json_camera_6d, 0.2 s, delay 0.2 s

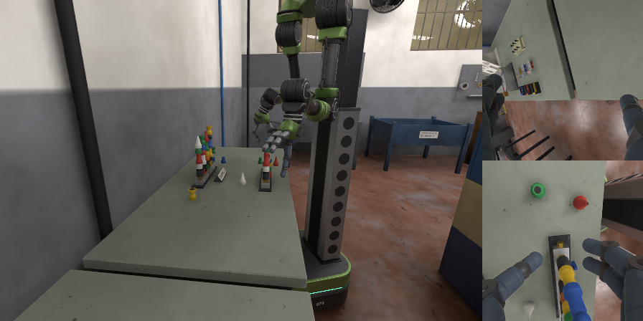R 134 -129 1389, 16 95 27, 98 -13 -12, 44, tips 0 -31 145, 12 30 146, -12 30 146. L 109 3 737, -41 84 -36, 40 52 76, 126, tips 0 75 145, 12 -74 147, -12 -74 147. Base. Camera 462, 0 -96 -29
{"right": {"position": [0.134, -0.129, 1.389], "rotation": [0.077, -0.289, 0.954, 0.984, -0.132, -0.119], "gripper": 0.044, "thumb": [0.000, -0.031, 0.145], "index": [0.012, 0.030, 0.146], "middle": [-0.012, 0.030, 0.146]}, "left": {"position": [0.109, 0.003, 0.737], "rotation": [-0.821, -0.161, 0.548, 0.403, 0.517, 0.755], "gripper": 0.126, "thumb": [0.000, 0.075, 0.145], "index": [0.012, -0.074, 0.147], "middle": [-0.012, -0.074, 0.147]}, "base": [0.000, 0.000, 0.000]}

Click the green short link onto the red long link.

{"right": {"position": [0.122, -0.067, 1.484], "rotation": [0.096, -0.288, 0.953, 0.985, -0.108, -0.131], "gripper": 0.044, "thumb": [0.000, -0.031, 0.145], "index": [0.012, 0.031, 0.146], "middle": [-0.012, 0.030, 0.146]}, "left": {"position": [0.109, 0.004, 0.737], "rotation": [-0.821, -0.161, 0.548, 0.403, 0.517, 0.755], "gripper": 0.126, "thumb": [0.000, 0.075, 0.145], "index": [0.012, -0.074, 0.147], "middle": [-0.012, -0.074, 0.147]}, "base": [0.000, 0.000, 0.000]}
